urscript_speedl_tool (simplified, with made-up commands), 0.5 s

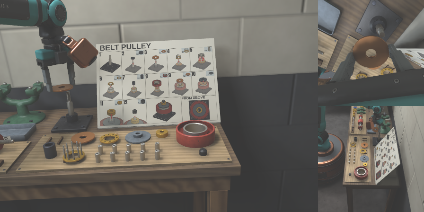R -332 265 916, 0 100 -1, 71 1 71, 69. Camera 418, -2 36 93, 100 5 0

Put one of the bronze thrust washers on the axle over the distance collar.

speedl(in_tool([0.019, 0.027, 0.084, 0.00, 0.00, 0.00]), a=5)
rq_move(118)
